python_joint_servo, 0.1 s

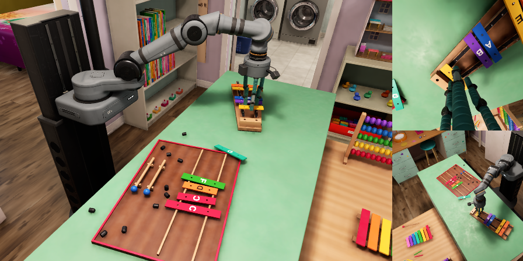R joints -36 10 52 46 -30 97 155, 625 307 80, 1 0 -100, -37 93 0, 37. Torso joints 700. Base. Camera 878 -704 665, -36 73 -58, 89 46 2
arm.servo_j([-0.634, 0.177, 0.910, 0.810, -0.516, 1.690, 2.707])
arm.gripper.move(0.037)
torso.move(0.700)
base.move(0.000, 0.000, 0.000)

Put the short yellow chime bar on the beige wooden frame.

arm.servo_j([-0.638, 0.182, 0.907, 0.820, -0.512, 1.679, 2.710])
arm.gripper.move(0.030)
